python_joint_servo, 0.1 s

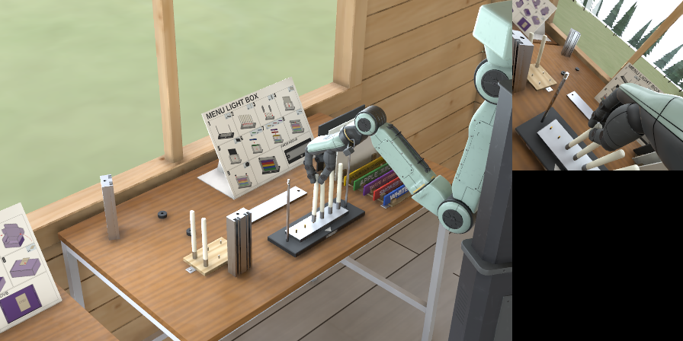R joints -39 2 126 5 -86 -5, 430 334 193, 5 7 -100, 69 72 8, 1, tips 19 45 148, 31 65 150, 7 66 149, -13 52 67. Torso joints 775. Base. Camera -1341 904 1344, 84 -18 -52, -21 -98 -1
arm.servo_j([-0.680, 0.031, 2.193, 0.090, -1.500, -0.089])
arm.gripper.move(0.001)
arm.move_thumb(0.019, 0.045, 0.148)
arm.move_index(0.031, 0.065, 0.150)
arm.move_middle(0.007, 0.066, 0.149)
arm.move_ring(-0.013, 0.052, 0.067)
torso.move(0.775)
base.move(0.000, 0.000, 0.000)

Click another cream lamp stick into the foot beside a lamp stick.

arm.servo_j([-0.709, 0.037, 2.172, 0.054, -1.500, -0.082])
arm.gripper.move(0.000)
arm.move_thumb(0.021, 0.061, 0.143)
arm.move_index(0.029, 0.056, 0.147)
arm.move_middle(0.007, 0.058, 0.145)
